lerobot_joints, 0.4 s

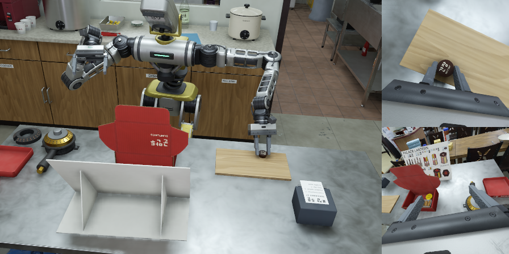R joints 54 40 -8 135 -125 104 31, 446 -210 1119, 84 27 -47, 31 -95 0, 110. L joints 79 96 -96 105 -115 44 39, 425 528 829, 53 17 -83, 30 -95 0, 38. Torso joints 334. Base. Camera 1671 441 1706, -83 -15 -53, -20 98 3
{"right_j1.pos": 53.9, "right_j2.pos": 40.2, "right_j3.pos": -7.8, "right_j4.pos": 135.3, "right_j5.pos": -124.5, "right_j6.pos": 103.6, "right_j7.pos": 31.1, "right_grip.pos": 100, "left_j1.pos": 78.6, "left_j2.pos": 95.7, "left_j3.pos": -96.0, "left_j4.pos": 105.2, "left_j5.pos": -115.4, "left_j6.pos": 44.4, "left_j7.pos": 39.3, "left_grip.pos": 35, "t1.pos": 334.4, "forward.pos": 0.0, "left.pos": 0.0, "turn_left.pos": 0.0}

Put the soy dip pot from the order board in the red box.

{"right_j1.pos": 53.9, "right_j2.pos": 40.2, "right_j3.pos": -7.8, "right_j4.pos": 135.3, "right_j5.pos": -124.5, "right_j6.pos": 103.6, "right_j7.pos": 31.0, "right_grip.pos": 100, "left_j1.pos": 80.8, "left_j2.pos": 95.0, "left_j3.pos": -91.5, "left_j4.pos": 108.3, "left_j5.pos": -113.8, "left_j6.pos": 51.5, "left_j7.pos": 39.3, "left_grip.pos": 33, "t1.pos": 334.4, "forward.pos": -0.1, "left.pos": 0.1, "turn_left.pos": 0.0}
